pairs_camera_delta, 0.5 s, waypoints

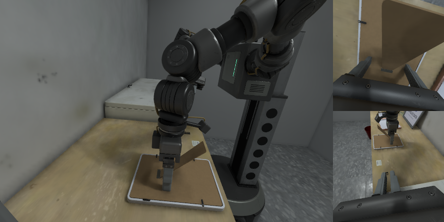R 108 -68 694, -24 83 -50, -96 -29 -3, 11. L 3 164 411, -7 94 34, -4 34 -94, 91. Camera 318, 8 -94 -34

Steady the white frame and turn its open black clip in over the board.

R: position x=+15 y=+29 z=-36 rotation rx=-11.1 ry=+16.1 rz=+0.1 grip=-11 | L: position x=-47 y=-19 z=+52 grip=+1
